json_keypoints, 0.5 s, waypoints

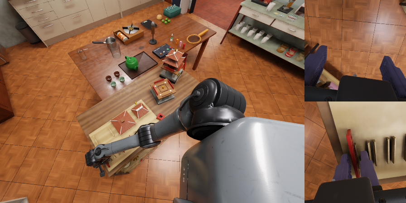R 504 -67 834, 0 0 -100, -65 -76 0, 20. L 321 480 1028, 0 0 -100, 0 -100 0, 94. Base. Head -80 60. Camera 172 -65 1772, 9 -49 -87, -98 -18 0
{"right": {"points": [504.3, -67.3, 953.8, 516.7, -52.1, 833.8, 491.0, -82.3, 833.8]}, "left": {"points": [320.5, 479.9, 1147.9, 320.5, 423.0, 1027.9, 320.5, 537.0, 1027.9]}, "base": [0.0, 0.0, 0.000], "head": [-1.390, 1.049]}

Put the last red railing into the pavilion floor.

{"right": {"points": [504.2, -67.5, 954.7, 510.2, -59.7, 834.7, 497.2, -74.9, 834.8]}, "left": {"points": [320.5, 479.9, 1147.9, 320.5, 422.9, 1027.9, 320.5, 536.9, 1027.9]}, "base": [0.1, 0.1, 0.000], "head": [-1.388, 1.050]}
